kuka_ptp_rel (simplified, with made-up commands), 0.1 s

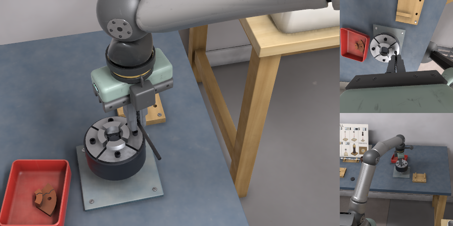R joints 25 32 1 80 -1 69 -128, 564 -245 146, -1 0 -100, -97 -23 1, 4. Torso joints 469. Camera 638 256 768, -16 -62 -77, -97 24 1

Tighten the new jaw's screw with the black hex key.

PTP_REL {A1 1.25, A2 -0.11, A3 1.78, A4 0.19, A5 -1.02, A6 -0.08, A7 -7.76}
GRIP(0.0)
